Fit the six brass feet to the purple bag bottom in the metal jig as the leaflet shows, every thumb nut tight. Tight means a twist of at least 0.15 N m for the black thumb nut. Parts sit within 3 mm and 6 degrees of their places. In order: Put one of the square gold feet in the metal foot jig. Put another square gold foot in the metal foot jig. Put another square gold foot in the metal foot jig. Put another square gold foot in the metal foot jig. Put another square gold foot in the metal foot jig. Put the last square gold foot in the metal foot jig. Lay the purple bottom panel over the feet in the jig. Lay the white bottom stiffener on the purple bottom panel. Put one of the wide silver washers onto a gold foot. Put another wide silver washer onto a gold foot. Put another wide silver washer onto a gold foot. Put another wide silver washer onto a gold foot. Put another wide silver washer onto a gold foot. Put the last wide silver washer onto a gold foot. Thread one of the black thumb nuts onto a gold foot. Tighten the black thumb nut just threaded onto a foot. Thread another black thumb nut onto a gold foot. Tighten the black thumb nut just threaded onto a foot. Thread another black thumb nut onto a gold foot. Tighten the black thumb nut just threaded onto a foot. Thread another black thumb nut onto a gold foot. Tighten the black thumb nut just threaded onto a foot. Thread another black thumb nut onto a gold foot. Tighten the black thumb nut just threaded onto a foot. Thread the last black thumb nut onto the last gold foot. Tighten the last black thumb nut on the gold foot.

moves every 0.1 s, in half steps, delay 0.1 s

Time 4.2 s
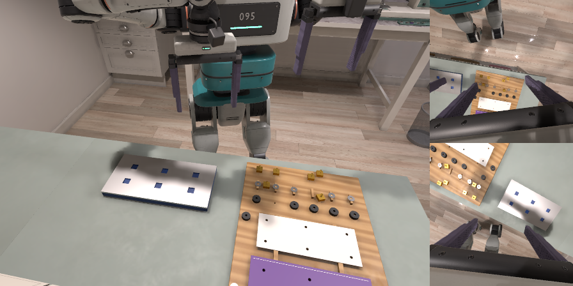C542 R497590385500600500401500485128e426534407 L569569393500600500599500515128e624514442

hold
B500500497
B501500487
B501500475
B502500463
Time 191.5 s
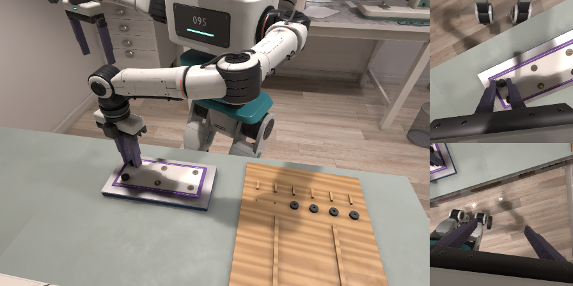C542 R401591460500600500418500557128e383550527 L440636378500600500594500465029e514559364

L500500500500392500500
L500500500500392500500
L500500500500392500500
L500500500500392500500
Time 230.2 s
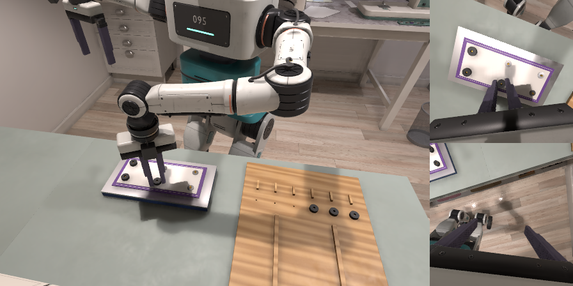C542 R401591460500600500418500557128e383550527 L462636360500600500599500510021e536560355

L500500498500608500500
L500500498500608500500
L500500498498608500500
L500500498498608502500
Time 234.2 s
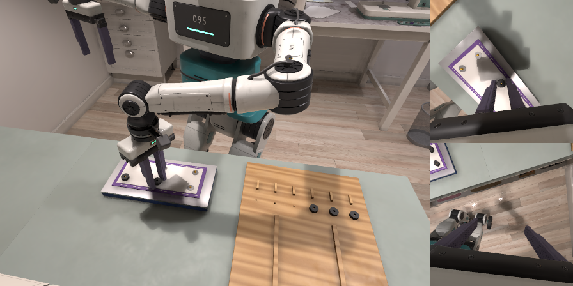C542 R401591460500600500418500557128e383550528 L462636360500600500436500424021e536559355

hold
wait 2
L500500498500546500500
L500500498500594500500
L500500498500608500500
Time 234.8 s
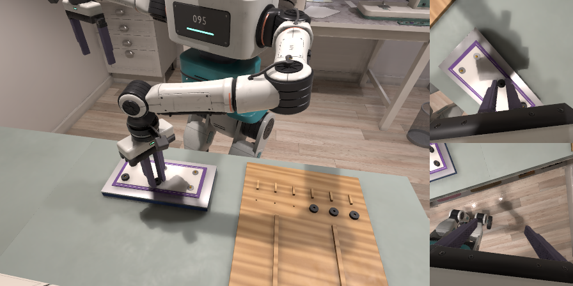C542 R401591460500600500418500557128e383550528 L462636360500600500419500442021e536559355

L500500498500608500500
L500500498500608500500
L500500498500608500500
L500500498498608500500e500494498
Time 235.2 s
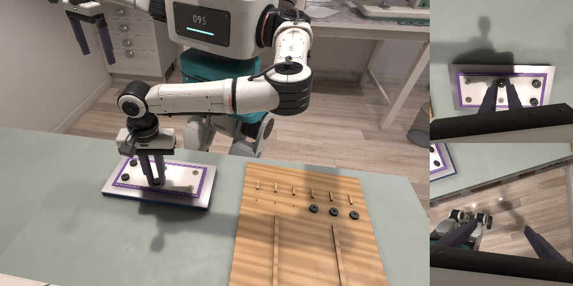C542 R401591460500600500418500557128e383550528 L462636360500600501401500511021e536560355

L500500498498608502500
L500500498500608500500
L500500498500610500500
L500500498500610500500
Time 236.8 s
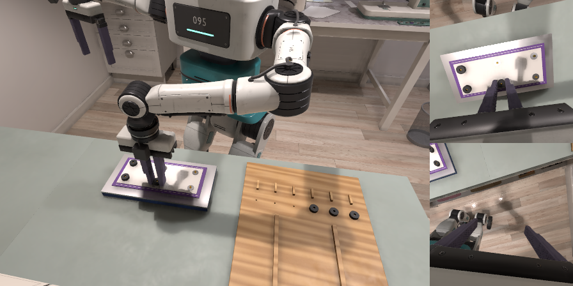C542 R401591460500600500418500557128e383550527 L462636360500600500591500459021e536560355

L500500500500610500500
L500500500500608500500
L500500500500600500510
L500500500500562500508
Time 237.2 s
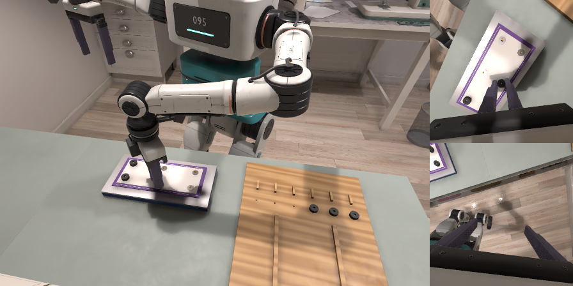C542 R401591460500600500418500557128e383550527 L462636360500600500541500409021e536561355

L500500500500522500500
Le498492500
hold
hold
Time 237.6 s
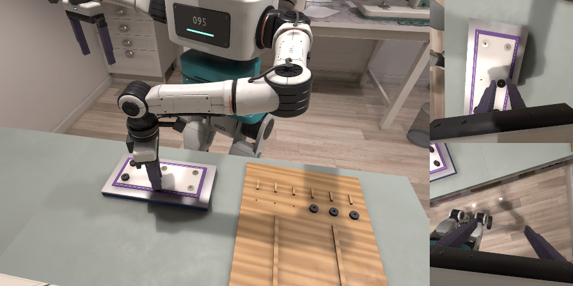C542 R401591460500600500418500557128e383550527 L462636360500600500513500401029e536560355

L502500500500492500500
L502500500500454500500
L500500498500412500500
L500500500500394500500
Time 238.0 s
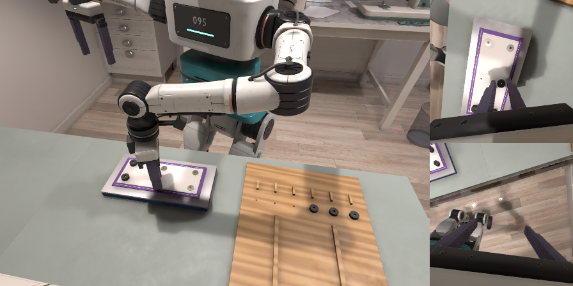C542 R401591460500600500418500557128e383550527 L462636360500600500529500404029e536560355

L500500500500392500500
L500500500500392500500
L500500500500390500500
L500500500500392500500
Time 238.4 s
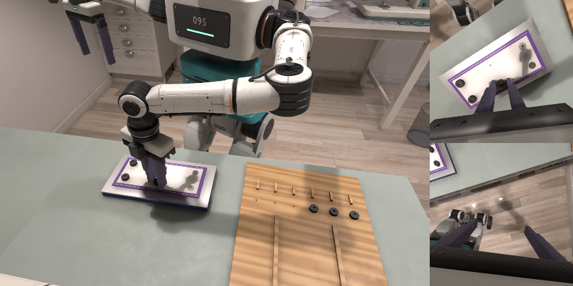C542 R401591460500600500418500557128e383550527 L462636360500600500594500466029e536560355

L500500500500392500500e498494500
L500500500500392500500
L498500500500392500500
L500502500500392500500
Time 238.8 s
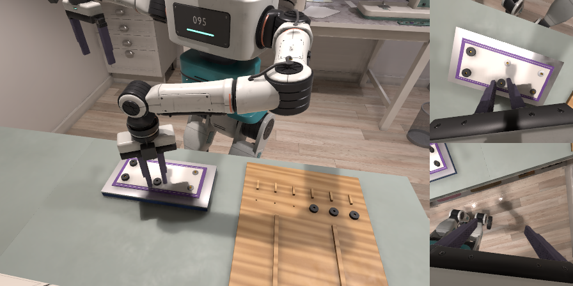C542 R401591460500600500418500557128e383550527 L462636360500600500589500546029e536560355

L500500500500392500500
L500500500500390500500
L500500500500390500500
L500500500500392500500e500496498
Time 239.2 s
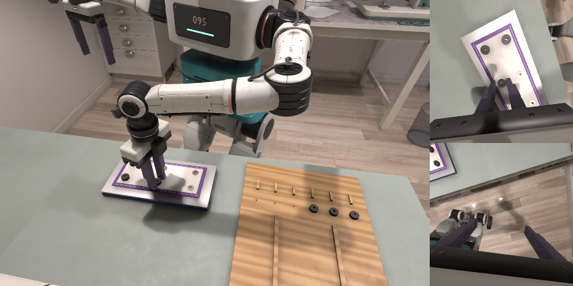C542 R401591460500600500418500557128e383550527 L462636360500600500534500594029e536560355

L500500500500392500500
L500498500500392500500
L500500500500392500500
L500500500498392500500
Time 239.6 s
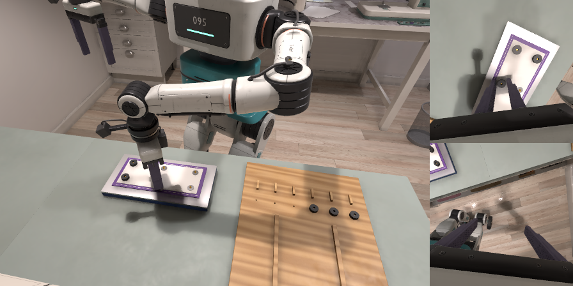C542 R401591460500600500418500557128e383550527 L462636360500600500445500583029e536560355

L500500500498392500500e500496498
L500500500500392500500
L500500500500392500500
L500500500500392500500
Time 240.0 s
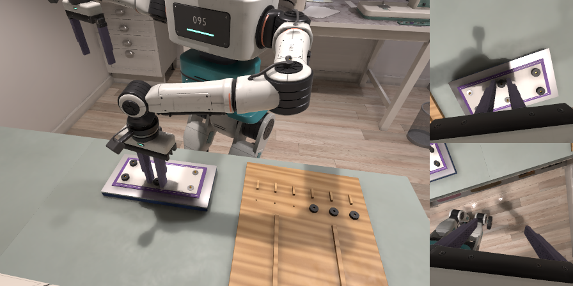C542 R401590460500600500418500557128e383550527 L462636360500600500403500525029e536559355

L500500500500392500500e500494500
L502500500500390500500
L500500500500398500471
L500502500500438500500
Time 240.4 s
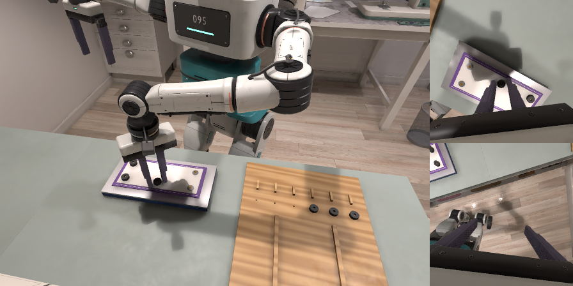C542 R401590460500600500418500557128e383550527 L462636360500600500417500445029e536559355

L500500500500478500500
hold
hold
hold
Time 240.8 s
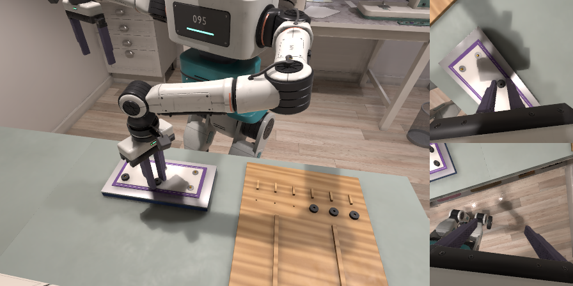C542 R401591460500600500418500557128e383550528 L462636360500600500436500423021e536559355

hold
hold
L500500500500548500500
L500500500500594500500
L500500500500606500500
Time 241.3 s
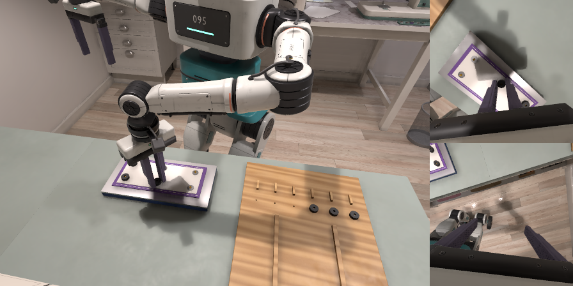C542 R401591460500600500418500557128e383550528 L462636360500600500413500451021e536559355

L500500500500608500500
L500500500500610500500
L500500500500608500500
L500500500500608500500
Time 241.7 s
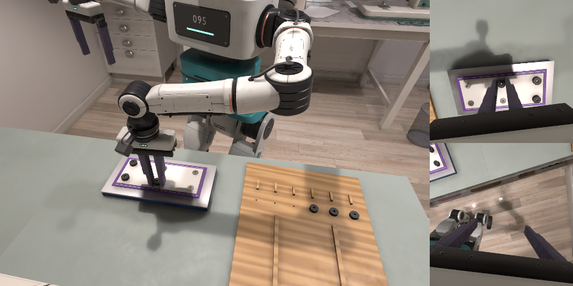C542 R401591460500600500418500557128e383550528 L462636360500600500402500522021e536560355

L500500500500608500500
L502500500500608500500e498494500
L502500500500610500500
L502500500500610500500
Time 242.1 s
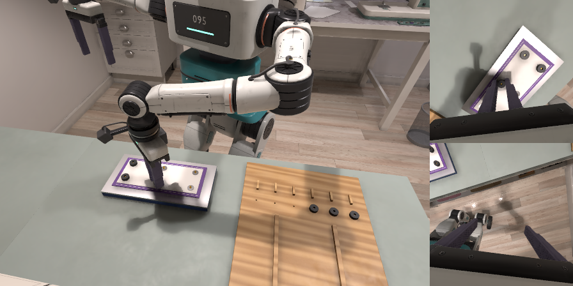C542 R401591460500600500418500557128e383550528 L462636360499600500460500592021e536559355

L502500500500608498500
L502500498500608498500
L502500498500608500500
L502500498500608500500
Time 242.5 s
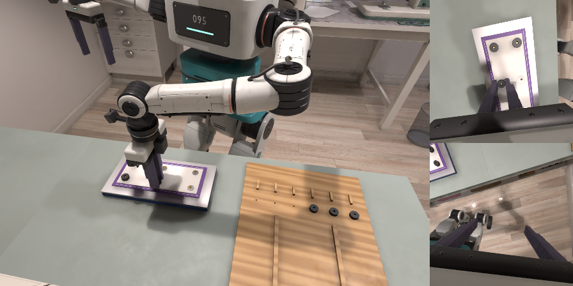C542 R401591460500600500418500557128e383550528 L462636360500600501541500591021e536560355

L502500498498606500500
L502500498498588500500
L500500498500570500500
L500500498500562500500
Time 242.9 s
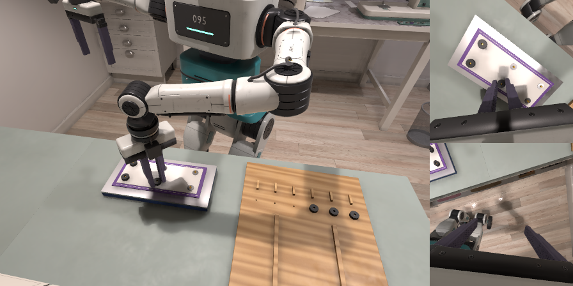C542 R401591460500600500418500557128e383550528 L462636360500600500589500545021e536560355

L500500498498558500500
L500500498500544500500
L500500498500530502500
L500500498500522502500
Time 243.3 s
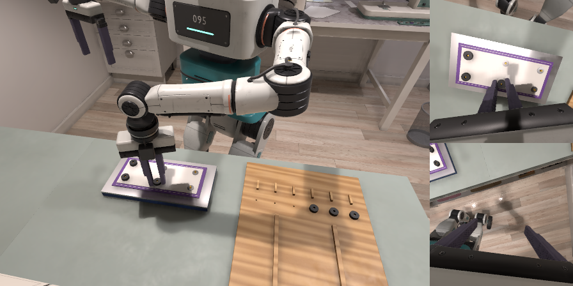C542 R401591460500600500418500557128e383550528 L462636360500600500599500513021e536560355

L500500498500520500500
L500500498498520500500
L500500498498522500500
L500500500500498500500
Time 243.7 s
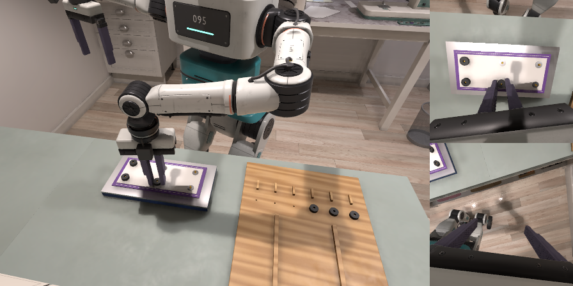C542 R401591460500600500418500557128e383550528 L462636360500600500600500498021e536560355

hold
hold
hold
hold
L500500500500526500500
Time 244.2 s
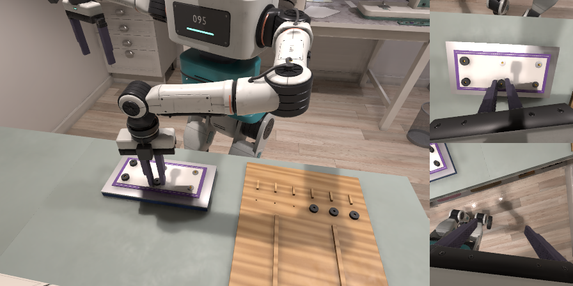C542 R401591460500600500418500557128e383550528 L462636360500600500600500502021e536560355

L500500500500554500500
L500500500500564500500
L500500500500566500500
L500500500500566500500
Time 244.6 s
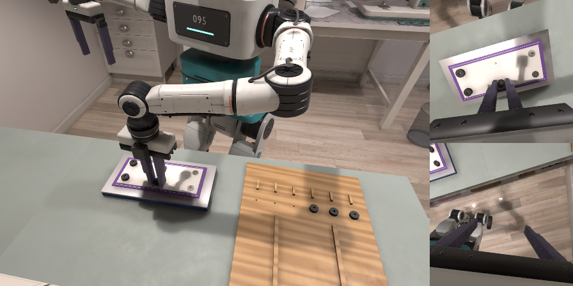C542 R401591460500600500418500557128e383550528 L462636360500600500591500459020e536561355

L500500500500566500500
L500500500500566500500
L500500500500562500500
L500500500500540500500
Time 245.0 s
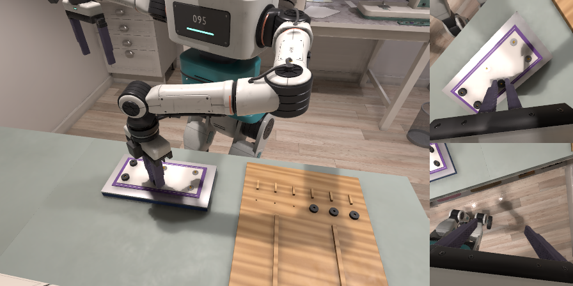C542 R401591460500600500418500557128e383550528 L462636360500600500562500422020e536561355

hold
hold
L500500502500502500511
hold
hold
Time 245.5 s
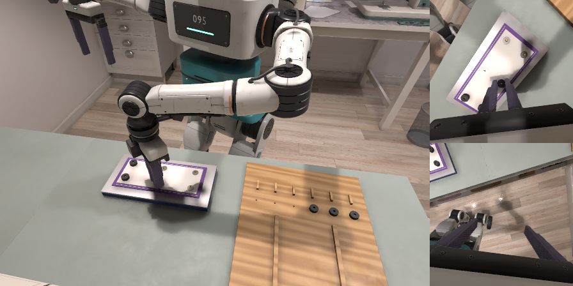C542 R401591459500600500418500557128e383550528 L462636360500600500558500418020e536561355

hold
hold
hold
L500498498
L502484498
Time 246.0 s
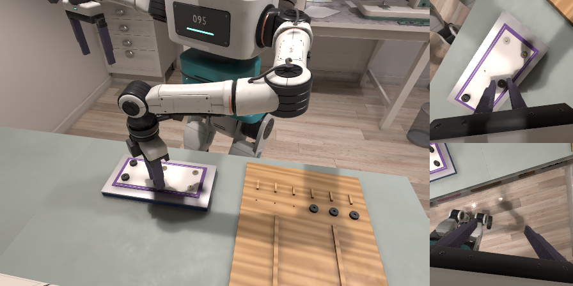C542 R401591460500600500418500557128e383550528 L462636361500600500557500418031e536561355

L508470497500498500500
L537464495500486500500
L566468491500474500500
L586480487502468500500
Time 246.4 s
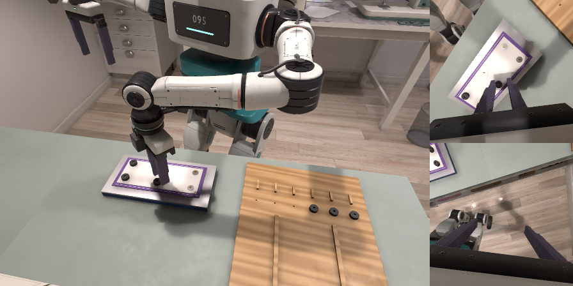C542 R401591460500600500418500557128e383550528 L467630359500600500563500422031e540558354

L597492485502466500500
L601500485500464498500e600494503
L601502485500464498500e595492511
L599500485500464498500
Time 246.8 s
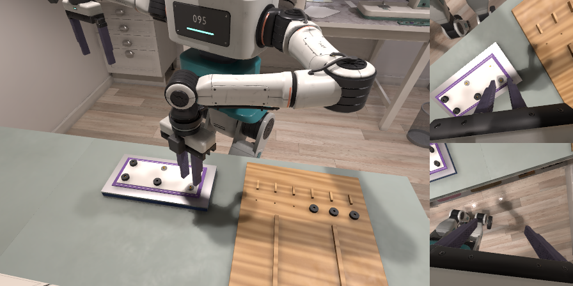C542 R401591460500600500418500557128e383550528 L492628356499600500583501445031e567556354

L599500485500464498500
L601500485502464498500
L601500485502464498500
L599500485500466498500
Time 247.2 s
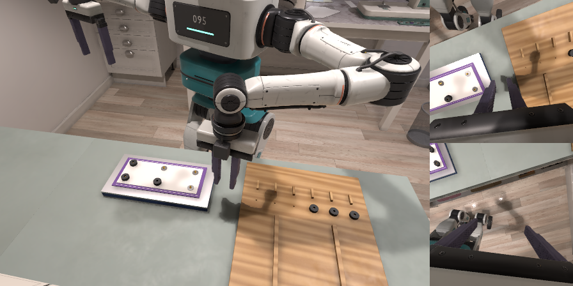C542 R401591460500600500418500557128e383550528 L514628352499600500595501470031e589557361

L599500483500466498500
L599502483500464498500
L599502485500464498500
L599500485500464498500
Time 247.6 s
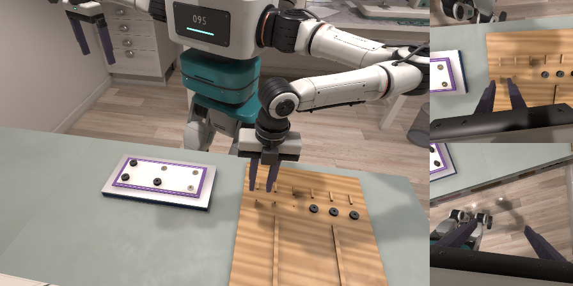C542 R401591460500600500418500557128e383550528 L536628348500600500600500497031e607558374

L601500485500466500500
L601502485500466500500
L597506485500466498500
L580514486500470498500
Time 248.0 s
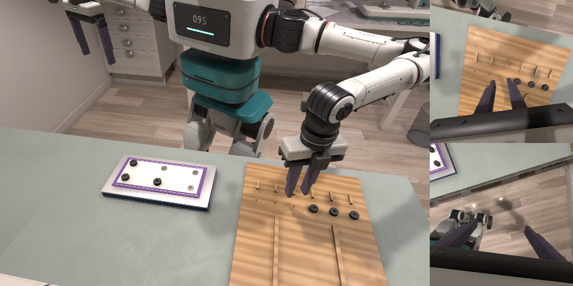C542 R401591460500600500418500557128e383550528 L556629345499600500598501521031e617559386

L562524490500476498500
Re500498500 L535528495500486498500e510508517
L512526498
L500514498
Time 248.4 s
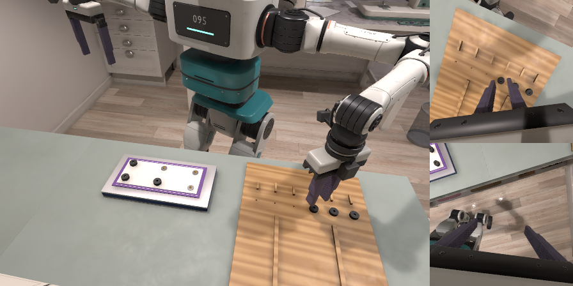C542 R401591460500600500418500557128e383550528 L567634344500600501594500535031e622560394

hold
L500500500
hold
L500502500
L498510498
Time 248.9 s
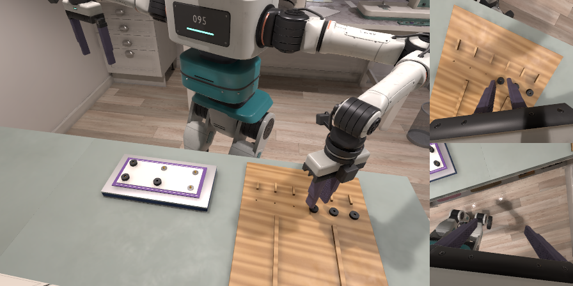C542 R401591460500600500418500557128e383550528 L567635343500600500594500535031e622560393

L499518496
L499524496
L500528500498502500500
L500522500
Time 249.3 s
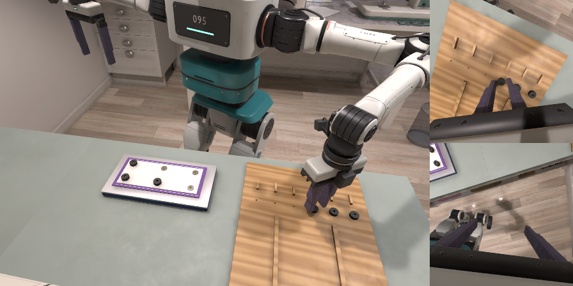C542 R401591460500600500418500557128e383550528 L567640343500600500594500534031e622560392

L500512500500500500469
hold
L500502500
hold
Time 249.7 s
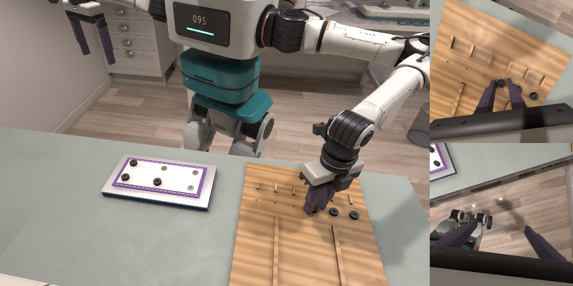C542 R401591460500600500418500557128e383550528 L567642343500600500594500534021e621560392

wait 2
L500498500
L500484500500498500500
L496464501500492500500
L477446507500462500500
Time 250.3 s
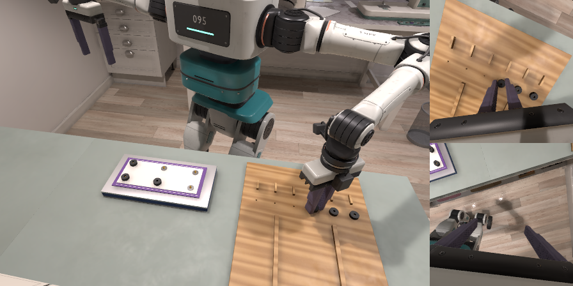C542 R401591460500600500418500557128e383550528 L567640343500600500593500536020e622560393

L456438512500430500500
L431456519500414500500
L412480527502408500500
L403494530502408500500
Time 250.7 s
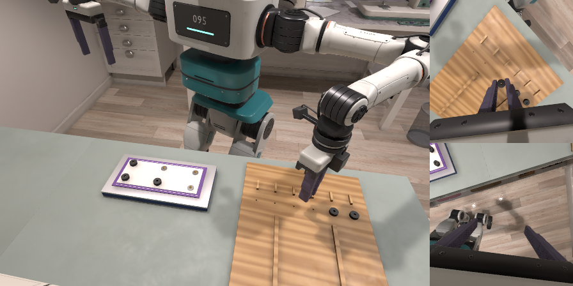C542 R401591460500600500418500557128e383550528 L557629346500600499568500573020e619559388

L401498529500408500500
L401500529500406502500e442494436
Re502496502 L401500529500406502500e435490439
L401500529500406502500e425492440
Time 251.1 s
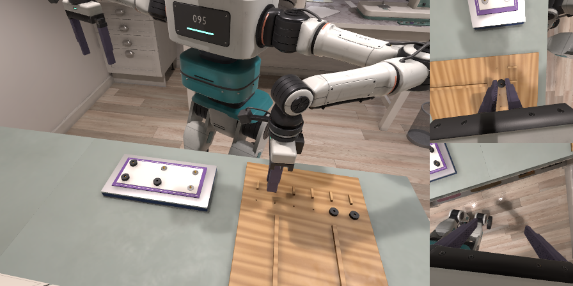C542 R401590460500600500418500557128e383549528 L536628352501600500504500600020e607558374

L399500529500404502500e415496442
L397500529500402502500e408492448
L397500531500402502500
L399498531500402500500
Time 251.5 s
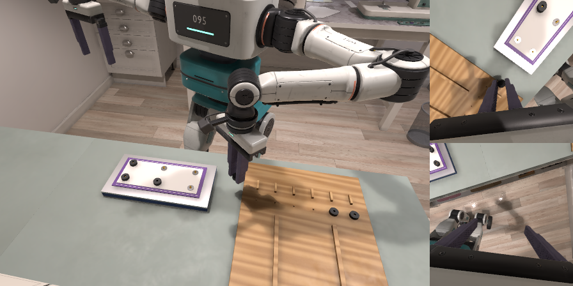C542 R401591460500600500418500557128e383549528 L513629359500600500436500577020e588556361

L399500531500402500500
L397500529500402502500
L397500529500402502500
L399502531500402502500
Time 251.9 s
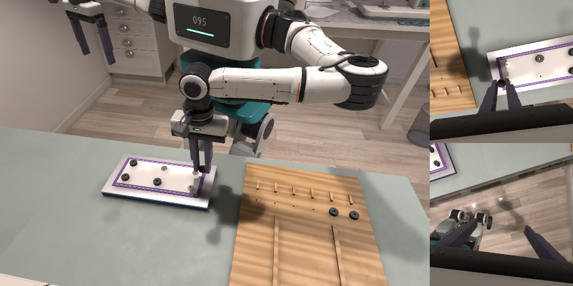C542 R401590460500600500418500557128e383550528 L487628367500600500400500504020e558556353

L401504531498404502500
L416508525498420502500e416498507
L437514518500442502500
L462520509500466502500
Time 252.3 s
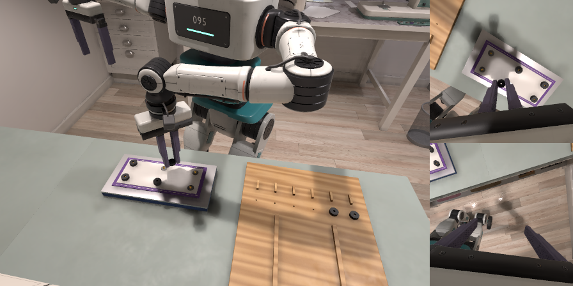C542 R401591460500600500418500557128e383549528 L469629373500600500416500446020e541556354

L485524504
L498516502500498500500
L500506500
hold
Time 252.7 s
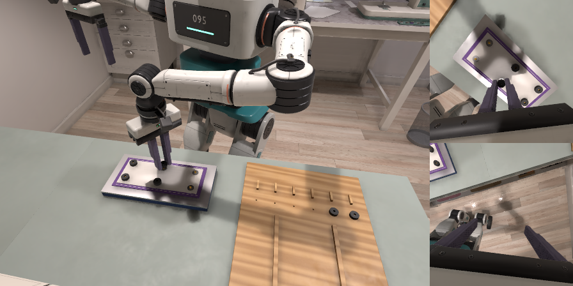C542 R401591460500600500418500557128e383549528 L464634374500600500425500434020e536558355

hold
L500504500
L500508500
L500508500
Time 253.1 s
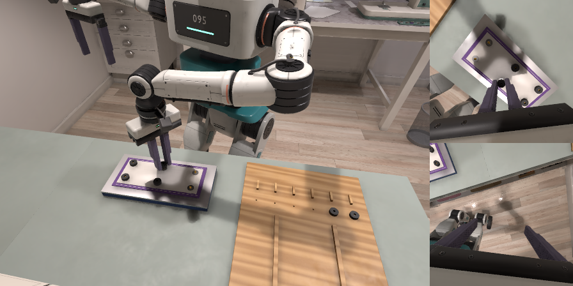C542 R401591460500600500418500557128e383549528 L464634374500600500425500434020e536559355

L500508500
hold
hold
L500502500500546500500
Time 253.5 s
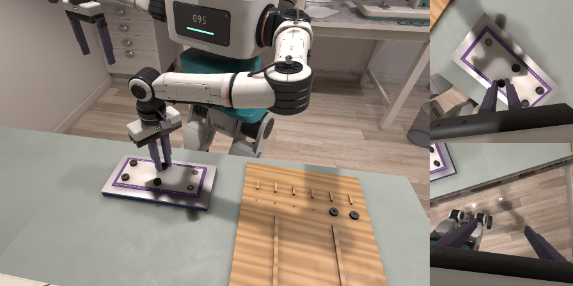C542 R401591460500600500418500557128e383549528 L464635374500600500425500434020e536559355

L500502500500592500500
L500502500500608500500
L500502500502610500500
L500502500502608500500
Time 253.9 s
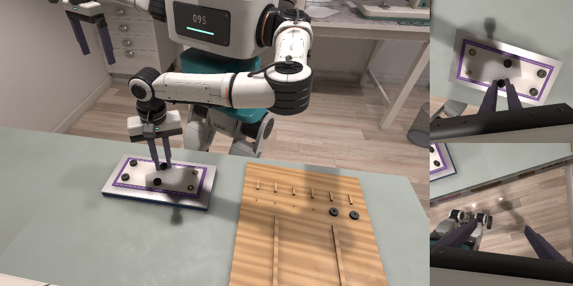C542 R401591460500600500418500557128e383549528 L464635374500600500401500484021e536559355

L500502500500608502500
L500502500500610502500e502492498
L500502500500610500500
L500502500500608500500
